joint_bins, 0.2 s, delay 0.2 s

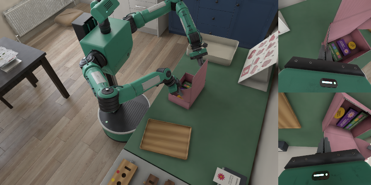R joints 108 37 -112 112 -110 57 60, 630 -103 166, 50 18 -85, -39 92 -3, 2. L joints 107 49 -115 104 85 -36 17, 681 177 166, 50 -43 -75, -68 -74 -3, 2. Torso joints 580. Base. Camera 839 -851 1135, -37 52 -77, 88 46 -11

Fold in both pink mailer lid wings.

123 109 128 131 107 160 194 0 111 122 140 147 64 90 214 0 129 128 128 128
